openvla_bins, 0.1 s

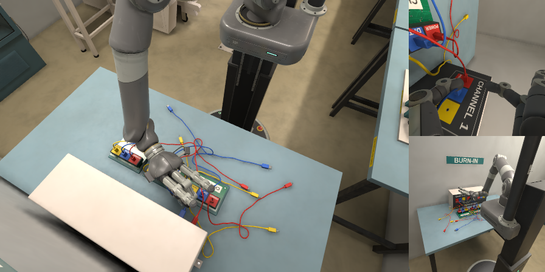R -40 200 656, 60 79 -11, 32 -36 -88, 44, tips 0 -39 162, 30 122 159, 0 27 160, -30 122 160. Base. Camera 839, 1 -49 -87

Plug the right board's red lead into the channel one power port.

128 128 128 128 128 128 49 128 129 127 128 128 128 128 128 128 128 128 128 128 128 128
